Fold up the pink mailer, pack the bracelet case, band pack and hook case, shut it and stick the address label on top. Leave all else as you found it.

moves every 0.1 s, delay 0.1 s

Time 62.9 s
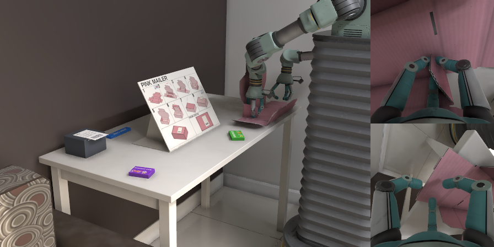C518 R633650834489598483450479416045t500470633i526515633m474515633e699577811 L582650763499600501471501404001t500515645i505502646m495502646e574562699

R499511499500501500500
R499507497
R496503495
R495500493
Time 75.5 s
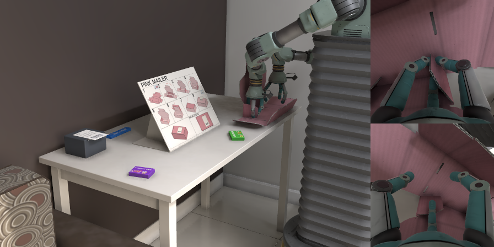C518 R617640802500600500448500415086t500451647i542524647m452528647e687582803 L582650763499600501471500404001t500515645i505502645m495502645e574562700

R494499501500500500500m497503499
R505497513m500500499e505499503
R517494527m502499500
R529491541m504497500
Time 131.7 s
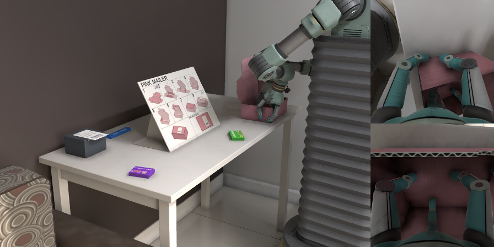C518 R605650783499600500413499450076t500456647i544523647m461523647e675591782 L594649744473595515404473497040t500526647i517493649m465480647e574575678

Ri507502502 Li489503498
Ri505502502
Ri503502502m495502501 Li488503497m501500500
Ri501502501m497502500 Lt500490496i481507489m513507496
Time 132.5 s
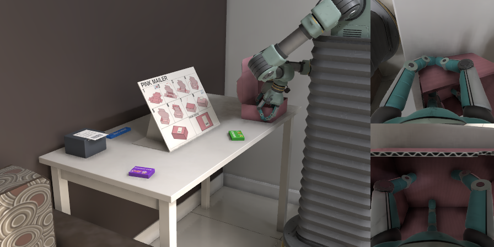C518 R605650783499600499414499450081t500456646i546524647m457524646e675591782 L593649744473595515404473497018t500514643i505505643m475485644e574575678

Ri494501502m501499502 Li469509477m525515486
Ri492500501m502499501 Lt500482490i469510476m521512488
Ri491500501m503499501 Lt500481490i469512476m514509492
Ri490500501m504499501 Li467514472m514508492
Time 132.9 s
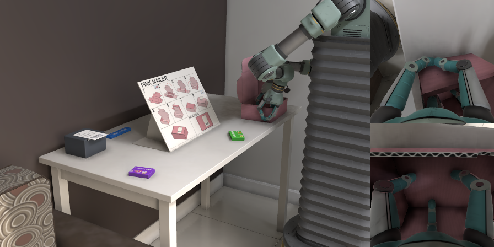C518 R604650783499600499414498449080t500455646i545523647m457523647e675591783 L593649743473595515404473497005t500512642i504503644m487493640e574575677

Ri488500501m505499501 L503497505t500481489m515509491
Ri487500501m506499501 L503497505t500480488i466514471m516509490
Ri486500501 Lt500479488
Rt500501501i484499500m508498500 L502497505i466515470m517509489
Ri483499500 Li465515470m517510489
Ri482499500m509498500 Lt500478487i465515469
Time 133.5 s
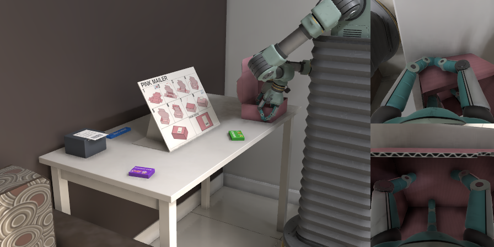C518 R604650783499600499414498449079t500455647i544524647m457523647e676591783 L593649743473595514404473497005t500512644i504503646m487493641e574575678

Ri484498500m509498500 Lm518510488
Ri486498499
Lt500478486m518511487
R507514500t500504500i491496499m507497499
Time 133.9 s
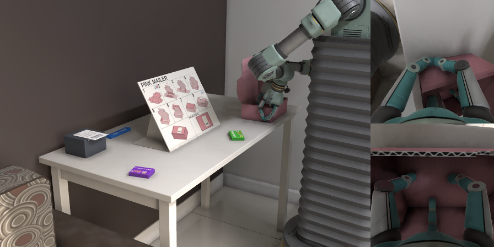C518 R604650783499600500414499449071t500455647i534523646m462522647e675591782 L593649743473595514404473497004t500511644i504503646m487492642e574574678

R507511500t500512500i492492500m511493500
R507507500i492491501m510493500
R507503499t500512500i493491501m510493500
R506498499t500513500i492492501m510493500
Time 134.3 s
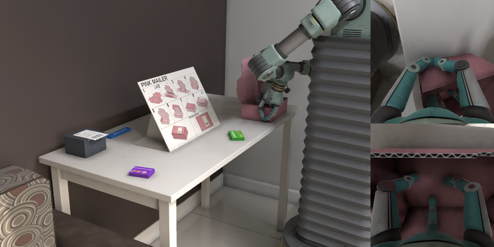C518 R605650783500600501414500450055t500461647i526518646m468519647e675591782 L593649743473595514404473497004t500511644i504503646m487493642e574575678

R505483498t500513499i491493500m511494500
R505466498t500513499i491493500m511494500 Lt500478486
R502452497t500513500i496497500m511494500 Lt500482490i470513476m514508492
R499450494500499501500t500511500i496497500m505497500 Lt500485492i473512480m510506494
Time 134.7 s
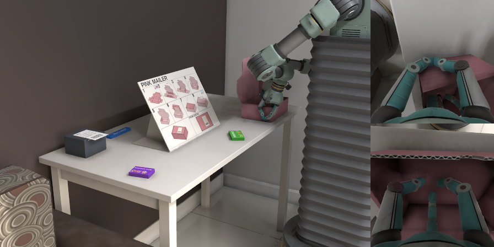C518 R606644783500600500413500450027t500477646i516509647m480511647e676591783 L594649745473595515404473497004t500511644i503502646m487492642e574575678

R493456490496496504500t500505500m505497500e491493506
R488463487492492509500t500504498i494497497m506497497e495496504 L501499499m513508492
R481472482486488514500t500513493i483490490m518490490e499501498 Lt500489495i479509486m508505496
R476479477483485518500t500503499i497498498m503498498 Lt500491495i481508487m505504497
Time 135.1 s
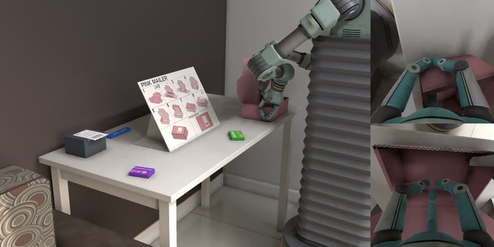C518 R603630779494600495417492446011t500486645i511506645m488507645e675589786 L594649745473595515404473497005t500511645i503501647m485491643e574575678

R471485473481483520500t500506497i493496496m507496496 Lt500488494i478510484m509505495
R469488472480483521500t500500501i499500500m501500500 Lt500485491i475512480m513508492
R477491479485487516500i499500500m501500500 Lt500483490i472514477m516510490
Rt500495503i506504504m494503504 Lt500480488i469515473m519511488
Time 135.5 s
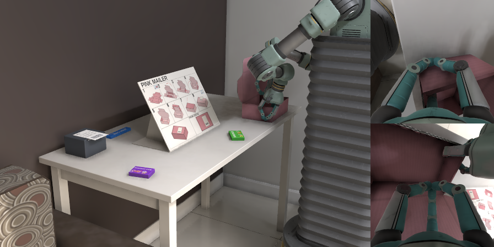C518 R593625770475592470433461436001t500491644i506503643m493504643e675591783 L594648745473595515404473497005t500511645i502501647m485491643e574575678

Lt500478486i467516469m521513485
R501499499500500501500t500496502i505503503 Lt500478485i466517467m522513484
Lt500483490i472514476m516510490
Lt500489494i479510484m509506495
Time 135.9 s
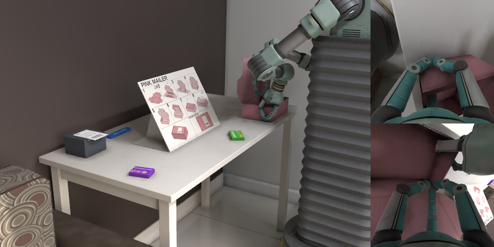C518 R591624768472589465438455436012t500486647i512507646m488507646e674591781 L594649745473595515404473497003t500510644i502501647m486491643e574575678

Lt500491496i481509487m506504497
R495497493496497504500
R485495483490491511500 L500499499t500488494i478511484m510507495
R478495475487489514500 Lt500483490i474513478m515509491
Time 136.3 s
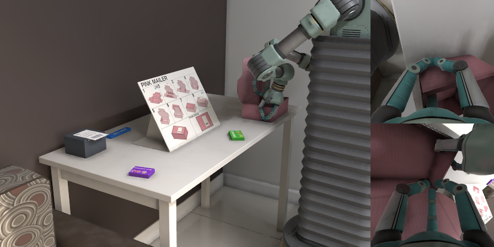C518 R590624767470588463440453436012t500486647i512507647m487507646e674592781 L594648745473595515404473497005t500511645i502501647m485490643e574575678

R482496480490491511500 Lt500481488i471515474m518511488
R491498489 L500499499t500479487i469516471m521513486
Lt500478485i467518467m523514484
Lt500480486i468517469m522514485
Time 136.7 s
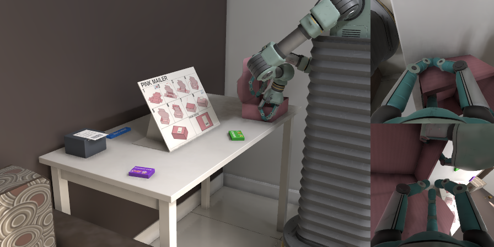C518 R584623761465580451452440436012t500486647i512507647m487507646e672592777 L593649744473595515404473497003t500509645i502500647m485490643e574575678

Lt500486490i474513478m515510491
Lt500488493i476512481m513508493
R496499494499499501500 Lt500488494i477511483m511508494
R490499486497497503500 Lt500486492i475512480m514509492
R485500479496497504500 Lt500482489i472514475m518511489
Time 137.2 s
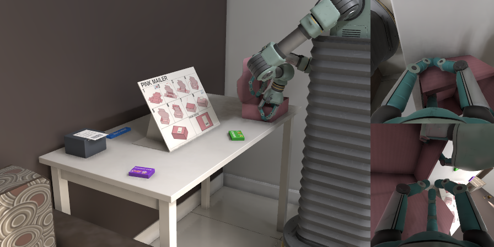C518 R583623760465579450453439436012t500486647i512507647m487507646e672592777 L593648744473595515404473497004t500510645i502500647m485490643e574575678

R489500483 Lt500479487i469517471m521513486
Lt500477485i466518467m523514483
hold
Lt500481487i469516470m521513485
